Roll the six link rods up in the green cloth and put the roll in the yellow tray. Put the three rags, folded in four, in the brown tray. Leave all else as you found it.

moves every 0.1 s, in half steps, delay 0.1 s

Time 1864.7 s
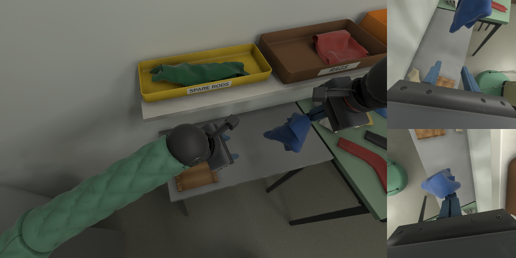C558 R579605323486594530480468593002e706589300 L528626310560573533534514407049e392618224

R498474499505500494500 L504536498503504476500
R497476500504498495500 L501536498503504476503
R500476500504500495500 L504532498503504479500
R500480500 L503528500503504481504
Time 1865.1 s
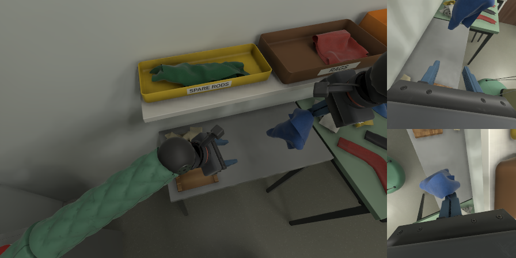C558 R578600323490594532479466592002e703586301 L528635310573561532533510406056e389628218

R501482498503500497500 L504522498502502486500
R501486498 L504516498502502489500
R501490498501500498500 L503508497501502493500
hold
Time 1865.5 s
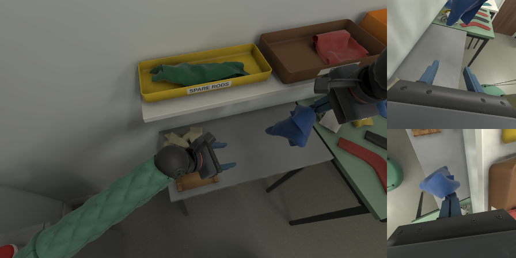C558 R578597323492594534478465591002e702584301 L528639310579553532533508406060e389633214

hold
hold
hold
hold
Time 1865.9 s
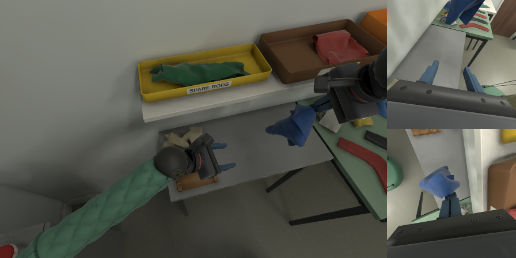C558 R578597323492594534478465591002e701584301 L528639310579552532532508406060e389633214

R504496498 L504498498
L506498500
hold
R503498497
